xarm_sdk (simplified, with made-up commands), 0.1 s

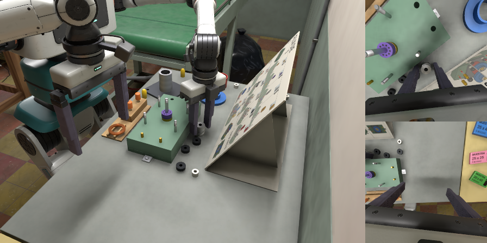R 439 -242 187, 0 0 -100, 0 -100 0, 128. L 518 63 28, 0 0 -100, 33 94 0, 45. Base. Camera 836 -555 577, -42 68 -61, 84 54 2
right.set_servo_cartesian([439.3, -241.7, 186.9, -180.0, 0.0, 0.0])
right.set_gripper_position(850)
left.set_servo_cartesian([518.2, 62.5, 28.5, -179.8, -0.2, 160.7])
left.set_gripper_position(298)
base.move(0.0, 0.0, 0.0)

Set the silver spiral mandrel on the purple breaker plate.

left.set_servo_cartesian([517.8, 61.6, 20.5, -179.7, -0.1, 160.7])
base.move(-0.1, 0.0, 0.0)
